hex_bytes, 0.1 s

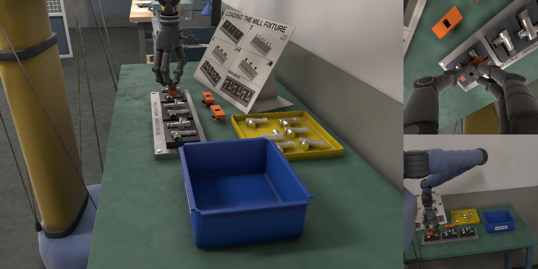R -98 365 1062, 0 100 0, -52 0 -86, 29, tips 0 -27 176, 15 24 177, -15 23 177. Base. Camera 456, 0 47 88, 100 0 0

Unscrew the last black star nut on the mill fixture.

8057FF7FE7FD7FE5B7E8E800800800800800800800800800800800800
